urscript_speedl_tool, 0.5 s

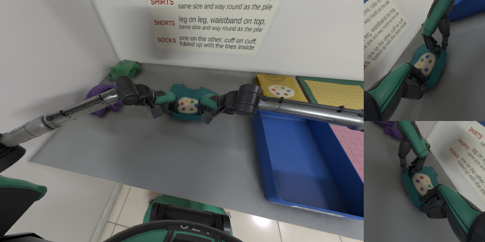R 81 405 308, -3 100 7, -49 -8 87, 3, tips 15 46 124, 21 64 125, 4 63 125, -13 61 122, -28 63 110. L -60 406 330, 5 100 5, -72 8 -69, 4, tips 16 -43 123, 21 -62 125, 4 -61 125, -13 -58 122, -28 -60 110. Base. Head 9 43. Camera 431, -3 82 57, 100 3 0

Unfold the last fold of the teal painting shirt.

speedl(in_tool([0.000, 0.000, 0.001, 0.00, 0.00, 0.00]), a=5) # right
rq_move(141) # right
set_thumb([-0.001, -0.046, 0.004]) # right
set_index([0.001, 0.022, 0.003]) # right
set_middle([0.000, 0.019, 0.003]) # right
set_ring([0.000, 0.019, 0.000]) # right
set_little([0.002, 0.017, -0.002]) # right
speedl(in_tool([0.000, 0.000, 0.000, 0.00, 0.00, 0.00]), a=5) # left
rq_move(140) # left
set_thumb([-0.001, 0.042, 0.006]) # left
set_index([0.000, -0.024, 0.002]) # left
set_middle([0.000, -0.021, 0.002]) # left
set_ring([0.000, -0.017, -0.002]) # left
set_little([0.002, -0.020, 0.000]) # left
set_base([0.000, 0.000, 0.000])
set_head([0.00, 0.00])
